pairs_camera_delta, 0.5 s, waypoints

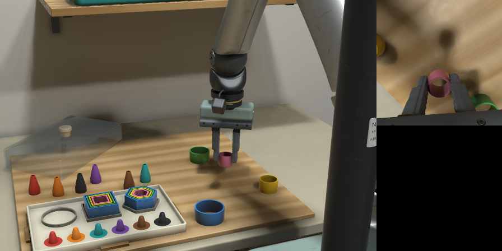R 83 67 1197, 0 94 35, -98 -6 16, 30. Base. Camera 537, 0 -94 -35

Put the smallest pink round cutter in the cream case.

position x=-158 y=+5 z=-101 rotation rx=-0.1 ry=+0.0 rz=+0.0 grip=-4 | base forward=+0 left=+0 turn_left=+0.0
